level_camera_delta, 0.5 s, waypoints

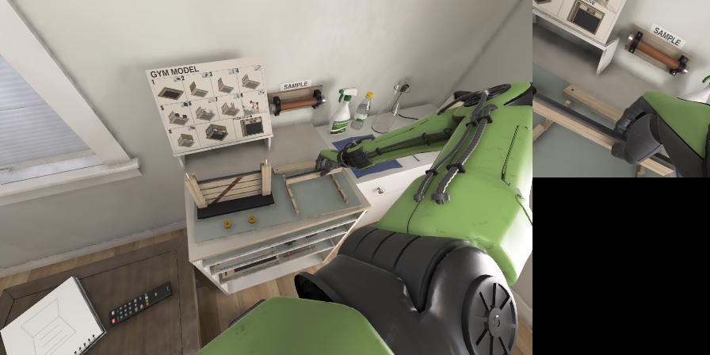R 221 612 510, -13 99 -2, -24 -1 97, 7, tips 15 36 124, 24 58 125, 7 58 125, -10 42 56. Base. Head -33 52. Camera 703, 0 79 62, 100 0 0

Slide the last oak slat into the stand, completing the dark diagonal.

R502464498499500499493t501513496i499494498m500495498r500500500 B500500500 E504500
